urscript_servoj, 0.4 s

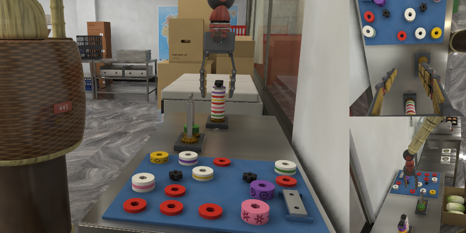R joints -32 30 33 83 1 34 -81, 535 325 195, -1 1 -100, -93 -38 1, 68. Torso joints 490. Base. Camera 934 -570 361, -51 82 -25, 85 53 0
servoj([-0.5662, 0.5283, 0.5772, 1.4495, 0.0208, 0.5872, -1.4093])
rq_move(123)
set_torso([0.490])
set_base([0.000, 0.000, 0.0000])

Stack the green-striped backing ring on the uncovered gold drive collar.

servoj([-0.4589, 0.7248, 0.5177, 1.2464, 0.0086, 0.6403, -1.5185])
set_base([0.000, 0.000, -0.0001])
